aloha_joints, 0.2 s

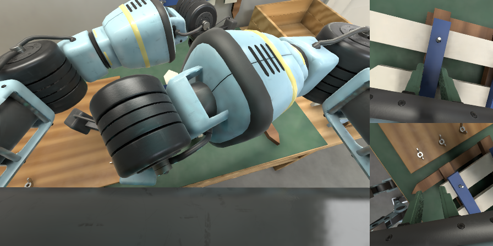R joints 115 2 -83 125 -108 94 32, 313 87 917, 21 23 -95, 98 -5 21, 30. L joints 110 2 -81 66 -99 74 -10, 591 -89 860, 10 -32 -94, -95 -30 0, 29. Torso joints 363. Base. Head 0 60. Camera 196 0 1247, 50 0 -87, 0 -100 0
[1.927, 0.043, -1.413, 1.157, -1.731, 1.297, -0.180, 0.26, 2.007, 0.036, -1.443, 2.173, -1.884, 1.636, 0.552, 0.27, 0.363, 0.000, 0.000, 0.000, 0.001, 1.049]

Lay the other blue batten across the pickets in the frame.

[1.927, 0.043, -1.415, 1.154, -1.731, 1.297, -0.181, 0.01, 2.007, 0.036, -1.443, 2.173, -1.884, 1.636, 0.552, 0.27, 0.363, 0.000, 0.000, 0.000, 0.001, 1.049]
